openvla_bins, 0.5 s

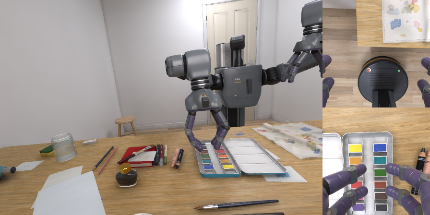R 151 118 492, 13 99 5, -98 12 14, 31, tips 22 -25 176, 22 25 176, -22 25 176, -22 -25 176. L 661 -138 672, 11 97 22, -99 10 7, 151, tips 22 88 176, 22 -88 176, -22 -88 176, -22 88 176. Camera 298, -11 -97 -22

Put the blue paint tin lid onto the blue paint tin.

123 125 128 128 126 135 53 128 128 128 128 128 128 128 128 128 128 128 128 128 128 128 128 128 128 255 128 128 128 128 128 128 128 128 128 128 128 128
